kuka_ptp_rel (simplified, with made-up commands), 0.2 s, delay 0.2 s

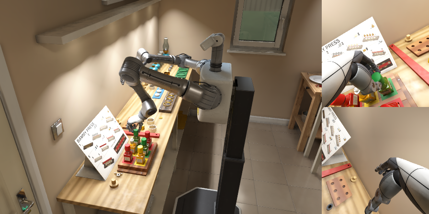R joints 48 68 -35 107 74 -68 16, 681 -335 1164, 0 0 -100, 88 48 0, 104, tips 9 -10 133, 25 112 135, 6 113 135, -11 113 131. L joints 110 30 -125 119 -140 53 -36, 524 60 996, 0 -14 -99, -100 -6 1, 23, tips 15 -29 134, 28 -67 136, 7 -70 134, -11 -46 60. Torso joints 850. Base. Camera 61 1365 1915, 19 -86 -48, -98 -22 0

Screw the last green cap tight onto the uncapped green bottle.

R: PTP_REL {A1 -0.25, A2 0.16, A3 0.13, A4 -0.06, A5 0.17, A6 0.22, A7 -0.24}
L: PTP_REL {A1 -0.75, A2 3.13, A3 -1.02, A4 -5.60, A5 1.11, A6 -19.53, A7 -22.25}
L: GRIP(8.1)
